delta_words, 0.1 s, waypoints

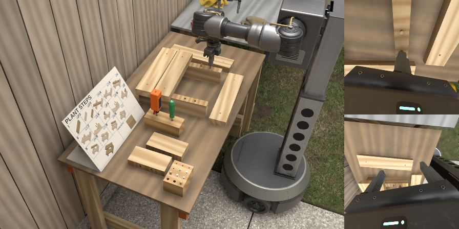R 320 1023 1899, 0 100 1, 99 0 -13, 95. L 216 1217 1653, -1 100 0, 54 0 84, 0. Base. Camera 1338, 0 70 72, 100 0 0

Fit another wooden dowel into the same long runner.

R left 4 down 1 away 2 tipaway 0 L up 10 tipright 1 B500500500
